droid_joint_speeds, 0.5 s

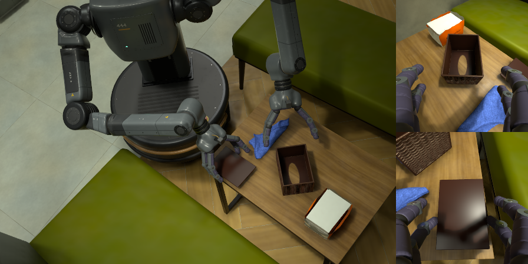R joints 57 8 -73 91 -141 70 -57, 556 277 514, 42 42 -81, 70 -72 -1, 134, tips 22 -80 176, 22 74 177, -22 61 176, -22 -61 176. L joints 4 140 -41 123 -112 -3 -32, 523 506 598, 70 3 -71, 3 -100 -1, 151, tips 22 88 176, 22 -87 176, -22 -88 176, -22 88 176. Torso joints 257. Camera 1348 350 2077, -52 -10 -85, 5 99 -15

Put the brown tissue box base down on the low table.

[0.00, 0.00, 0.00, 0.00, 0.00, 0.00, 0.00, 0.11, 0.000, 0.000, 0.000, 0.000, 0.000, 0.000, 0.000, 0.000, 0.000, 0.000, 0.000, 0.000, 0.11, 0.20, 0.04, 0.15, -0.63, 0.00, 0.77, 0.00, 0.000, 0.000, 0.000, 0.000, 0.000, 0.000, 0.000, 0.000, 0.000, 0.000, 0.000, 0.000, 0.000]
